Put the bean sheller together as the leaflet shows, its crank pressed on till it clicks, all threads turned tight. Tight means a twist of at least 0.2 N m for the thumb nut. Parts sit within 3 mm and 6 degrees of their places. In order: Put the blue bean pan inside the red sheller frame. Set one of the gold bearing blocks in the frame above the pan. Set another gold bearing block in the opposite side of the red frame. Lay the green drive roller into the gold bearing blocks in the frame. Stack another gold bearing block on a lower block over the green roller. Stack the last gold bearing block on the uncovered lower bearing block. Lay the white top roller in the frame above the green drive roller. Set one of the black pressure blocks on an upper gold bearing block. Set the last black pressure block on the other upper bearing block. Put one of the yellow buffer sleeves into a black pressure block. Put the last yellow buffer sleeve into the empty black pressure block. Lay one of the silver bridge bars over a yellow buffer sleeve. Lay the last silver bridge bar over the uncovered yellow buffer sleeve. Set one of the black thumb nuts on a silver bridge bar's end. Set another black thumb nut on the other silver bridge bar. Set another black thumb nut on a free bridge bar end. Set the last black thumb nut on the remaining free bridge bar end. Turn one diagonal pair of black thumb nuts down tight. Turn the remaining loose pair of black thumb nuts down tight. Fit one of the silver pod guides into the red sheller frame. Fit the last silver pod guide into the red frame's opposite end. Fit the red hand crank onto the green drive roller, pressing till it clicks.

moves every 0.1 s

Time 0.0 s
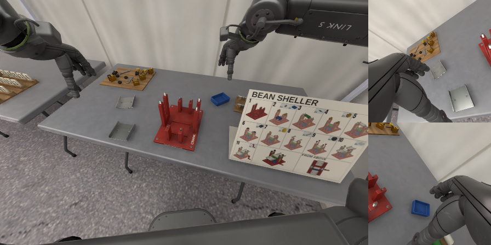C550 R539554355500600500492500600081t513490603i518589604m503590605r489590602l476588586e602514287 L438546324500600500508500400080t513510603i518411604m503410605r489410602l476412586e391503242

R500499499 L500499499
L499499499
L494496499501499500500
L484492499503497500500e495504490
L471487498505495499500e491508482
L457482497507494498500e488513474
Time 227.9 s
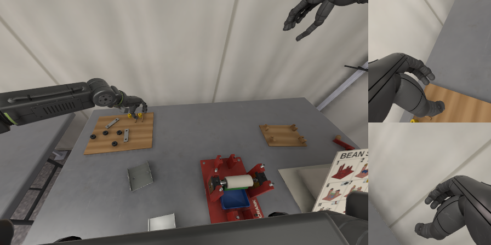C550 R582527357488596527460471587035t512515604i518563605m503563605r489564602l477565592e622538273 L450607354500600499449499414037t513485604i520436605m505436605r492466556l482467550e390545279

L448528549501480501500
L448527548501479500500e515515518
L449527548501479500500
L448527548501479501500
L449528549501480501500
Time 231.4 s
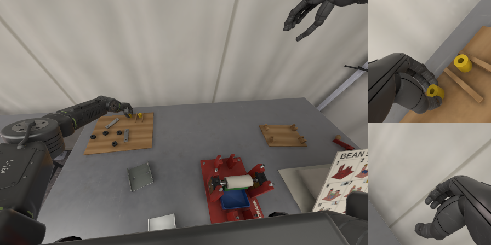C550 R582527357488596527460471587035t512515604i518563605m503563605r489564602l477565592e622539273 L419642385500600501491501400015t513476604i520449605m505448605r492466555l482467550e408569293

L500495499i499503499l501500498e501495502
L500489499t501491498i500504499m499505498r500500498l501500498
L500478499t501490497i500506498m499507497r500500498
L500468498t501489497r500500498l500500498
L500460498i499505498r500500498l500500498
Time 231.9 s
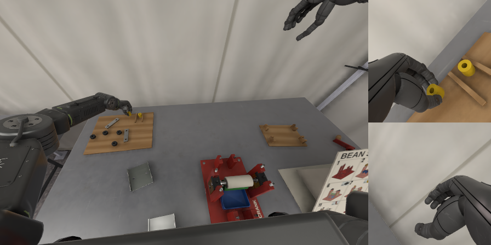C550 R582527357488596527460471587035t512515604i518563605m503563605r489564602l477565592e622538273 L419637385500600501490501400014t513475604i520449605m505448605r492466551l483467547e406565293

L500458498r500500498
L500468498r500500498l500500498
Lt500488496r500499498
Ll500499498
Lm500507497
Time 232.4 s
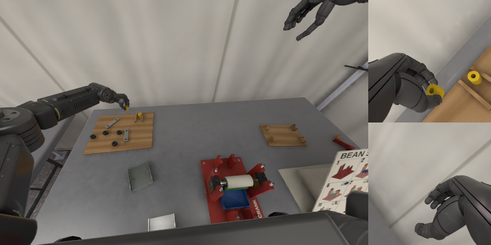C550 R582527357488596527460471587035t512515604i518563605m503563605r489564602l477565592e622538273 L419626385500600501491501400014t513475604i520449605m505448605r492466548l482466544e403559292

L500498499t500488496i499506498r499499499
Lt500487497l500499499
L508494491500503500500t501487496
L524485477500509500500t501486496m500508497r500499499e485483488
L538477463500514500500e477477482
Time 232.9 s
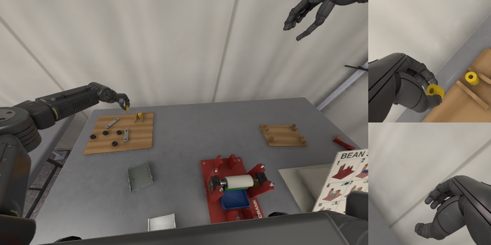C550 R582527357488596527460471587035t512515604i518563605m503563605r489564602l477565592e622538273 L421624383499600501488501401014t513475604i520449605m505448605r491465547l482465543e401557290

L548471453500518500500i499506498e476474479
L551470449500519500500m500508496e478477479
L552469449499520499500e482481481
L552469449499520499500e486483484
L552469450499520499500e489484486
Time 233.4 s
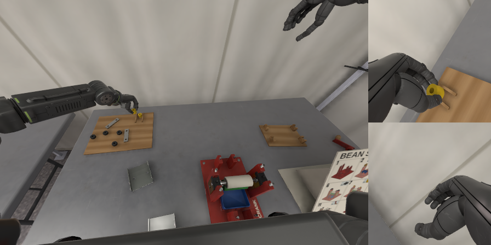C550 R582527357488596527460471587035t512515604i518563605m503563605r489564602l477565592e622538273 L440613365500600502464501407014t513475604i520449605m505448605r492464547l482465542e392548282

L552469449499520500500e493484490
L552469449499520500500e496485493
L552470449499520500500e499484496
L553471449499520500500
L554474449500520499500
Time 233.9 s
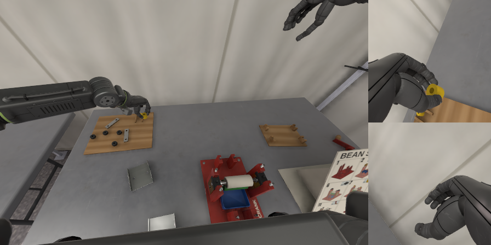C550 R582527357488596527460471587035t512515604i518563605m503563605r489564602l477565592e622538273 L461601346500600502440501420014t513475604i520449605m505448605r492464547l482465542e390541279

L554477448500520499500
L555481447500520499500
L555485446499520500500
L556489446499520500500e520488519
L556493446499520500500e526488523
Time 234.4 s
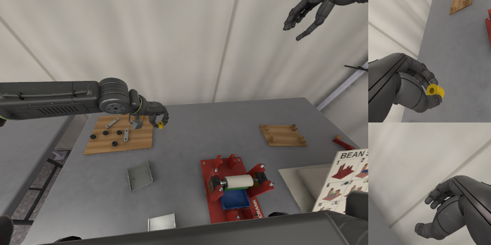C550 R582527357488596527460471587035t512515604i518563605m503563605r489564602l477565592e622538273 L482593325500600502421501438014t513475604i520449605m505448605r492464547l482465542e395537283

L557496445500520500500e531490526
L557498445500520499500e536492528
L557499445500520499500
L556499445499520499500
L556500445499520500500
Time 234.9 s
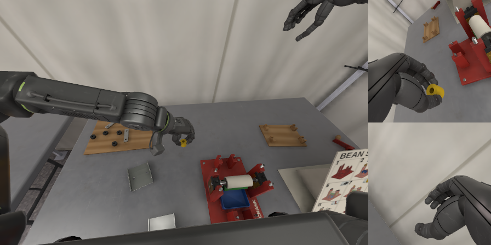C550 R582527357488596527460471587035t512515604i518563605m503563605r489564602l477565592e622539273 L504593304500600502408501462014t513475604i520449605m505448605r492464547l482465542e409533294

L556500445499520500500
L556501445500520499500
L555504446500519499500e565500522
L545513454500516499500
L530526469500511499500
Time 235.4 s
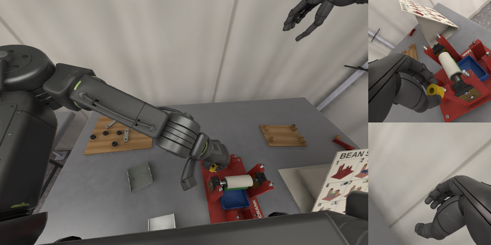C550 R582527357488596527460471587035t512515604i518563605m503563605r489564602l477565592e621538273 L526594283500600502401500487014t513475604i520449605m505448605r492464547l482465542e433533304

L515530483
L505523493
hold
hold
hold
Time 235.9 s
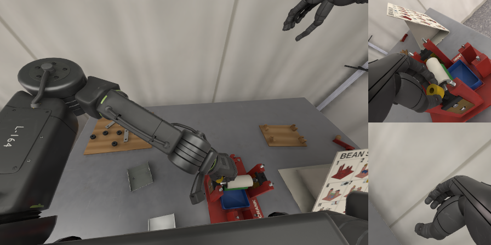C550 R581527357488596527460471587035t512515604i518563605m503563605r489564602l477565592e621538273 L530602279501600501400501492014t513475604i520449605m505448605r492464547l482465542e439539306

hold
L499499499501500501500
L498499499501500502500
hold
L499500498
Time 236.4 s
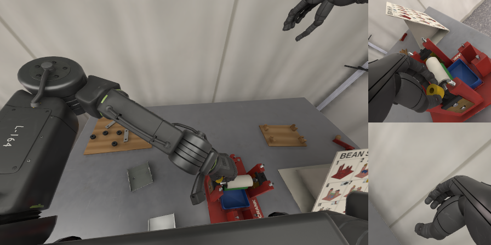C550 R581527357488596527460471587035t512515604i518563605m503563605r489564602l477565592e621538273 L530602279500600502400500492014t513475604i520449605m505448605r492464547l482465542e440538306

L499504498
L499508498
L499511499
L499513499
L499513499
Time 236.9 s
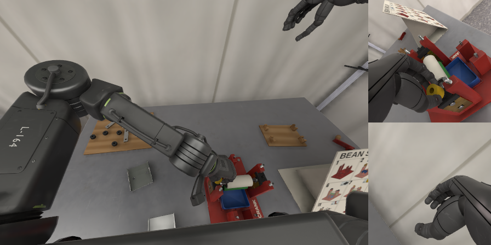C550 R581527357488596527460471587035t512515604i518563605m503563605r489564602l477565592e621538273 L529605279499600502400499492014t513475604i520449605m505448605r492464547l482465542e440541306

L499513499
L499509499
hold
hold
hold
Lt500489497i499505499m500506498
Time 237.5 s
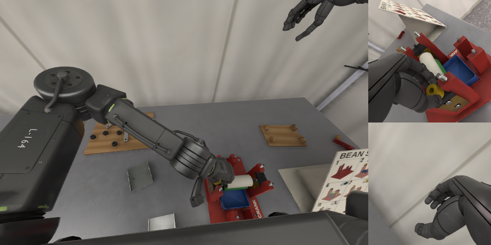C550 R581527357488596527460471587035t512515604i518563605m503563605r489564602l477565592e621538273 L529608279499600502400499492014t513475604i520449605m505448605r492464547l482465542e441544307

Lt500496499i500502499m500502499
Lt500501500i500499500m500499500
Lt500501500i500498500m500499500
Lt500502500i500498500m500498500
Lt500502500i500497500m500498500
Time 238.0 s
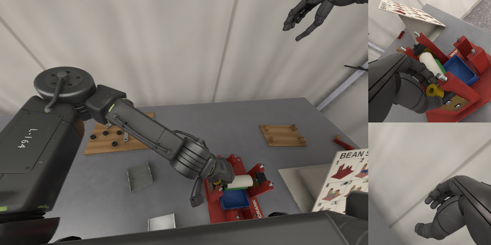C550 R581527357488596527460471587035t512515604i518563605m503563605r489564602l477565592e621538273 L529609279499600502400499492018t513478605i520447605m505446605r492464547l482465542e441544307

Lt500505500i500494500m500494500r500501501l500501501
Lt500505500i500493500m500493500
Li500494500r500502505l500501503
Lr500501504
Ll501501505
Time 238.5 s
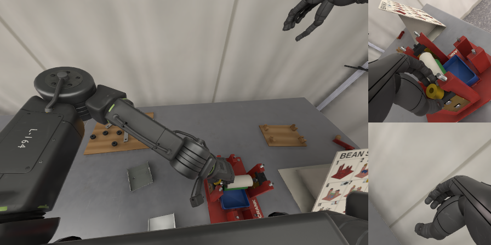C550 R581527357488596527460471587035t512515604i518563605m503563605r489564602l477565592e621538273 L529609279499600502400499492031t513482605i520439605m505439605r492466551l482466545e441544307

Lr500500502
L499496499l500500503
L499481499r500500502l500500501
L498465501l500500501
L489458510500495500500r500500502e483465491
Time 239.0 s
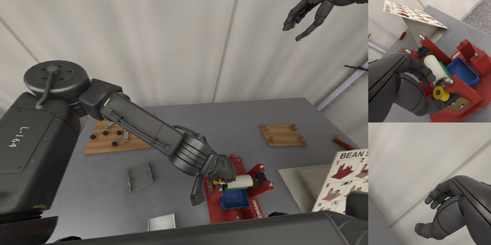C550 R581527357488596527460471587035t512515604i518563605m503563605r489564602l477565592e621538273 L529602280499600502400499492031t513483605i520439605m505439605r492466553l482467549e440541306

L479463521500489500500l500500501e471468488
L467475534500482500500r500500502
L459487543500478500500
L455495548500476500500
L453499549500475500500
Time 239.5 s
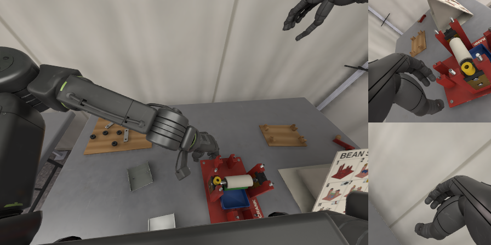C550 R581527358488596527460471587035t512515604i518563605m503563605r489564602l477565592e621538273 L516594295499600502406500467031t513483605i520439605m505439605r492466556l482467550e424533301

L453500549500475500500
L453500549500475500500
L453500549500474500500e464502480
L453500550500474500500
L454501550500474500500
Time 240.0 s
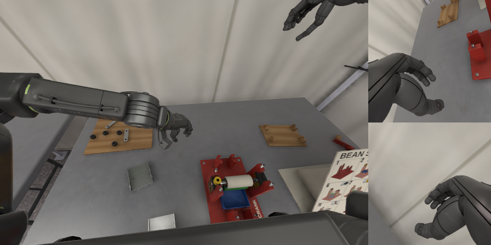C550 R582527357488596527460471587035t512515604i518563605m503563605r489564602l477565592e622538273 L498594315499600501423500436031t513483605i520439605m505439605r492466556l482467550e408535293

L454503549500475500500t500503500i500497500m500497500
L454506548500475501500
L454508548501475501500
L455511548501475501500t500501500e489508493
L455515547501474500500e492509495
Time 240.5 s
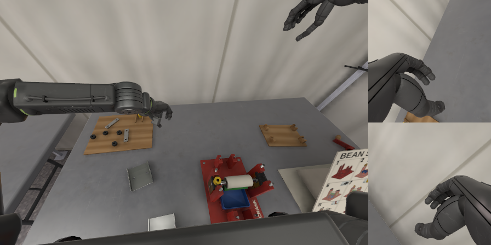C550 R582527357488596527460471587035t512515604i518563605m503563605r489564602l477565592e622539273 L481597335499600500449499414037t513485605i520436605m505436605r492466556l482467550e400538288

L456518546501474500500e495510498
L456521546501474500500e498513501
L457523546501475500500e500514503
L457525546500475500500e504515506
L457526546501475500500e508516509
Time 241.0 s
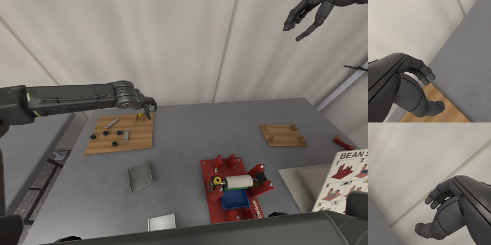C550 R582527357488596527460471587035t512515604i518563605m503563605r489564602l477565592e622538273 L464606354500600499482499402037t513486605i520436605m505436605r492466556l482467550e399543288

L458526546501475500500
L458526546501475500500
L458526546501475500500
L458526545501474500500
L458526545501474500500
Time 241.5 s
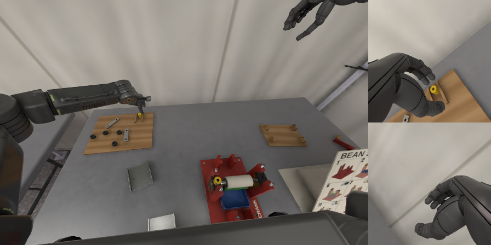C550 R582527357488596527460471587035t512515604i518563605m503563605r489564602l477565592e622538273 L447616372500600499517499401037t513486605i520436605m505436605r492466556l482467550e403549292

L458526545501474500500e529520519
L461525543501476500500e534522521
L472518531501483501500e528515515
L485510517
L494503506501496501500
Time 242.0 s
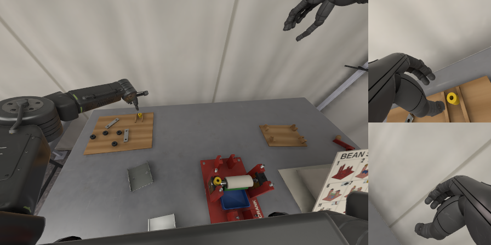C550 R582527357488596527460471587035t512515604i518563605m503563605r489564602l477565592e622538273 L435624385500600499540499409037t513486605i520436605m505436605r492466556l482467550e413556298

hold
hold
hold
L501516499
L501532499501500500500
